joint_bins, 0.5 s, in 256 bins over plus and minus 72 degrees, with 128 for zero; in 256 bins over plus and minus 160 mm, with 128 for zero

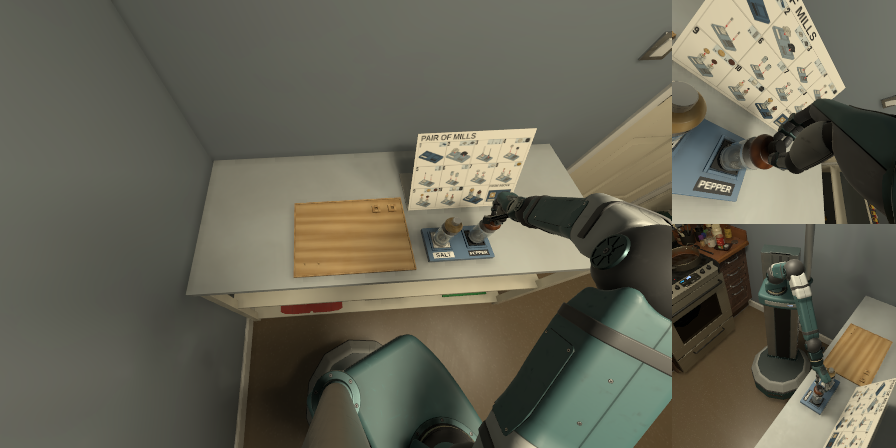R joints -31 47 93 1 -21, 613 340 183, 17 -15 -97, 67 74 0, 19, tips 15 30 125, 24 63 125, 6 64 126. Torso joints 772. Base. Head 62 62. Camera -30 230 885, 22 42 -88, 88 -47 0

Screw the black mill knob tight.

133 127 139 111 218 9 128 129 128 128 127 128 128 126 128 128 128 128 128 128 128
